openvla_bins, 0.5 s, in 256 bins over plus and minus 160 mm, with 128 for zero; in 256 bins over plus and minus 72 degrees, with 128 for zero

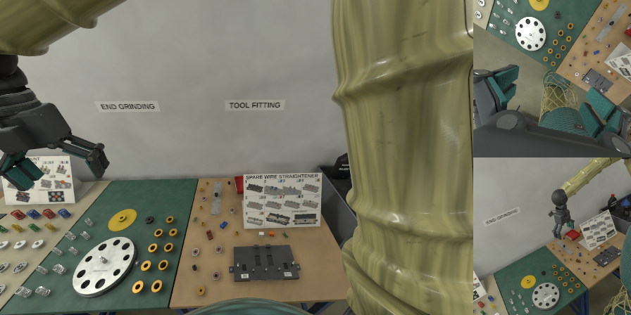R -358 41 339, 0 81 58, 96 -17 24, 112. Base. Head -17 36. Camera 1700, 0 -81 -58

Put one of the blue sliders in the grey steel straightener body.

145 147 159 128 113 117 165 128 128 128 128 128
